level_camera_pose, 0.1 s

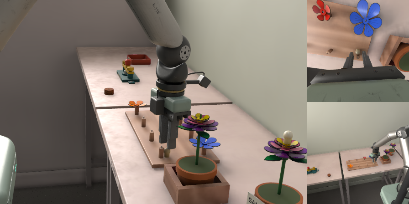R 52 411 926, -1 100 0, 48 0 -88, 27. Camera 1312, 1 32 95, 100 -4 0
R513603481499600500548500412027

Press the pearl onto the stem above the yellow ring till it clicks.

R513603482499600500548500412027
